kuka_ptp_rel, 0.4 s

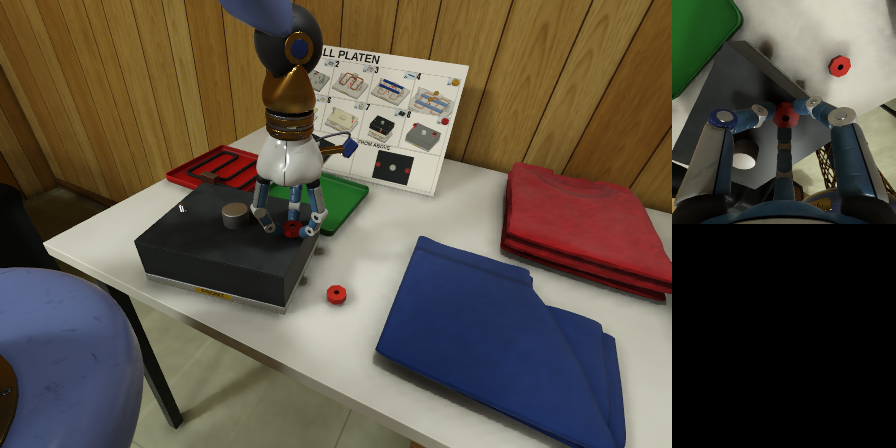R joints -25 39 -40 116 40 39 117, 468 -51 98, 0 0 -100, -93 -37 0, 24, tips 0 -19 146, 20 8 147, -16 10 146. Torso joints 578. Camera 109 -271 416, 74 30 -60, 42 -90 7

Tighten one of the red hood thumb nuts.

PTP_REL {A1 -0.52, A2 0.29, A3 -0.82, A4 0.11, A5 0.82, A6 0.26, A7 2.94}
GRIP(9.1)
SET_index({index_x -0.8, index_y 0.9, index_z -0.9})
